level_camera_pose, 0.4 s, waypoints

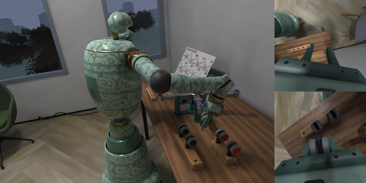R 256 552 769, -36 93 6, 19 1 98, 47. L -113 434 1757, 1 100 1, 33 -1 94, 42. Base. Camera 737, -5 41 91, 99 13 0
R564638442464593506519501598047 L472609689501600501533499594042 B500500500

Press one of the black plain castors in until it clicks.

R582628476470593520555500583036
